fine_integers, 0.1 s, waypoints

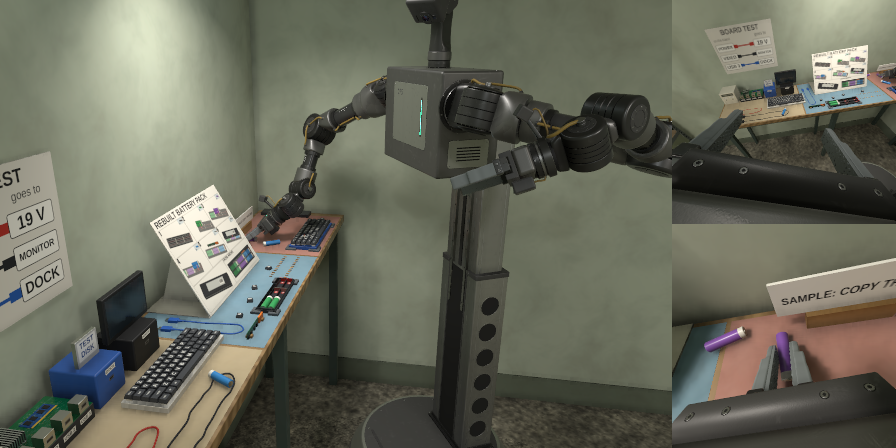R 520 -546 20, 73 -30 -61, -39 -92 0, 17. L 283 564 470, 79 -47 -40, -60 -73 -32, 110. Base. Camera 773 1378 703, -28 -91 -31, -96 30 0
52024,-54555,1957,26244,-5255,12821,1663,28331,56411,46994,22943,-11084,16603,11000,0,0,0

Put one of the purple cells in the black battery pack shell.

50341,-49846,6957,27081,-3337,13198,0,28314,56369,47025,22943,-11084,16605,11000,49,-3,5
